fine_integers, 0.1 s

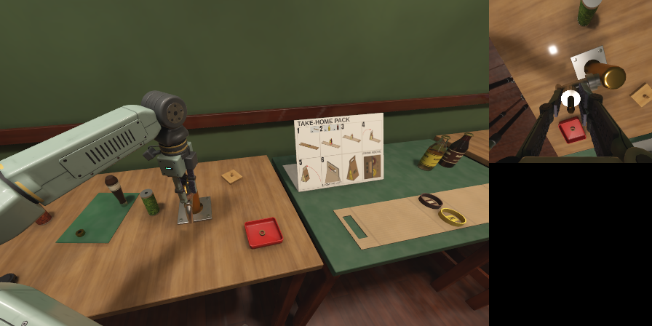R 654 61 971, 0 0 -100, 93 -37 0, 29. Base. Camera 241 -19 1362, 78 -18 -60, -22 -98 0
65403,6116,97092,-25986,-17626,-57,2882,0,0,0

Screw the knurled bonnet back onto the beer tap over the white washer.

65404,6116,97092,-29487,-10819,-61,4,1,-3,-1
